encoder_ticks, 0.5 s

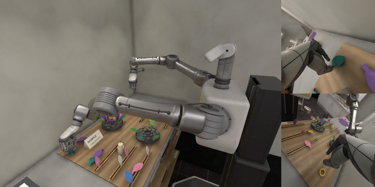R joints 97 56 -89 64 145 -85 -85, 696 -259 201, 0 0 -100, -33 94 0, 10, tips 15 32 134, 16 68 135, 7 48 80, -11 44 71. L joints 97 39 -125 68 90 -79 115, 762 380 44, -21 12 -97, -30 -95 -5, 9, tips 15 -32 135, 17 -68 135, 6 -47 80, -11 -44 71. Torso joints 629. Base. Camera 101 726 641, 44 -81 -38, -88 -47 -3
3151,2685,1034,2774,3693,1077,1083,10,15,32,134,16,68,135,7,48,80,-11,44,71,3147,2495,622,2822,3072,1150,3351,9,15,-32,135,17,-68,135,6,-47,80,-11,-44,71,629,0,0,2048

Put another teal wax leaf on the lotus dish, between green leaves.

3151,2685,1034,2773,3693,1076,1083,10,16,32,134,16,69,135,7,47,80,-11,44,71,3129,2487,622,2815,3063,1162,3362,9,16,-33,135,17,-69,136,6,-47,80,-11,-44,71,629,0,0,2048
